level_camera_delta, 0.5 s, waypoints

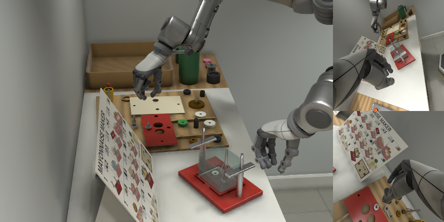R -58 746 1426, -3 100 -1, -80 -4 -59, 7, tips 17 34 122, 18 68 124, 7 47 80, -11 43 71. L 259 677 955, 0 100 -1, 60 0 -80, 14, tips 16 -35 134, 25 -66 135, 6 -66 135, -11 -66 131. Base. Camera 925, 0 49 87, 100 0 0

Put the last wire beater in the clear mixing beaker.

R360519651500498498501t500500500i500500500m500500500r500501500 L500500500500500500499t500500500i500500500m500500500r500500500 B500500500
